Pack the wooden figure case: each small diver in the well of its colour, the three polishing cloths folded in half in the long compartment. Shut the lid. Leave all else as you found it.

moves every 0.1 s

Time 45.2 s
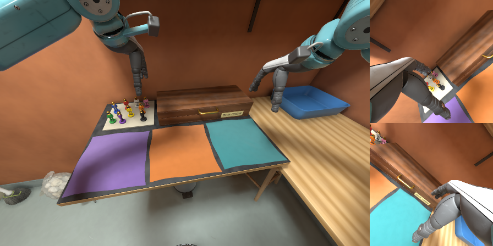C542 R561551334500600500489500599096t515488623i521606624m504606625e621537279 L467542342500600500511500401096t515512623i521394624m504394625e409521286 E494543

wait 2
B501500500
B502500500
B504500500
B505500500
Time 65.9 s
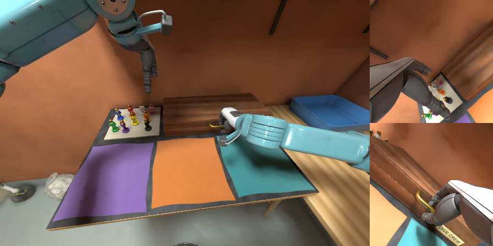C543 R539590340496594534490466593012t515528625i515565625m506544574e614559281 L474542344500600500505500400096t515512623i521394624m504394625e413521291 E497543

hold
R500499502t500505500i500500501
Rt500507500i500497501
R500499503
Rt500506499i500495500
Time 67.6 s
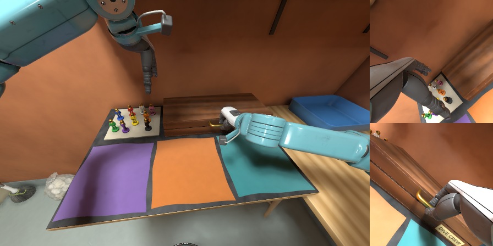C543 R539589341496594534490466593000t515543623i517550624m506544569e614559281 L474542343500600500505500400096t515512623i521394624m504394625e413521291 E497543

Rm500500497
Rm500500497
R500499500m500500497
Rm500500497
hold
R500498500m500501498
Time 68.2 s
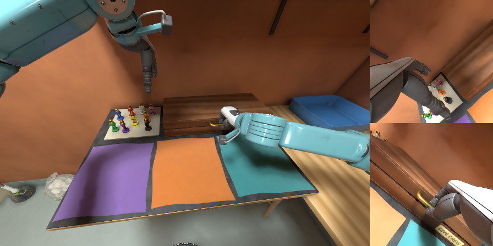C543 R538589341496594534490466593000t514543623i517550624m506544564e614559281 L474542344500600500505500400096t515512623i521394624m504394625e413521291 E497543

R500496501
R500492501
R500488502
R500484503
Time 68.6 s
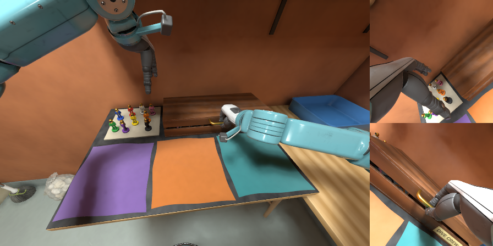C543 R538587341496594534490466593000t514543623i517550624m506545563e614558282 L474542343500600500505500400096t515512623i521394624m504394625e413521291 E497543

R500481504
R499479505
R499478506
R499480506
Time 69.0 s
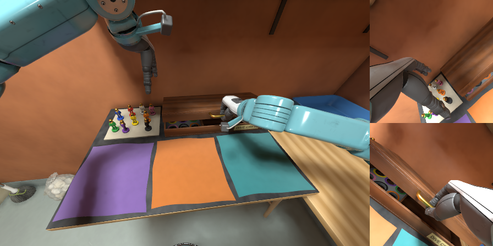C543 R538578344496594534490466593000t514543623i517550624m506545563e612554284 L474542343500600500505500400096t515512623i521394624m504394625e413521291 E497543

R499480507501500500500
R499480507502499500500
R499480508503499501500
R499480509503500501500
